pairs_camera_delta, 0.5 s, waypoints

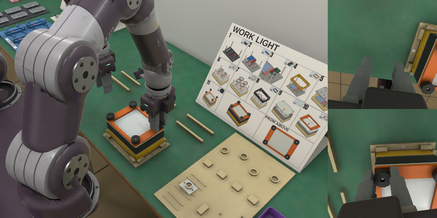R -16 43 914, 0 73 68, -65 51 -56, 25. L -193 -75 1000, 1 73 68, 65 51 -56, 34. Base. Camera 1543, 0 -74 -67

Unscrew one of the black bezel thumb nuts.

R: position x=+1 y=-1 z=+0 rotation rx=+0.2 ry=-50.8 rz=-47.5 grip=-9 | L: position x=+0 y=+0 z=+0 | base forward=+0 left=+0 turn_left=+0.0
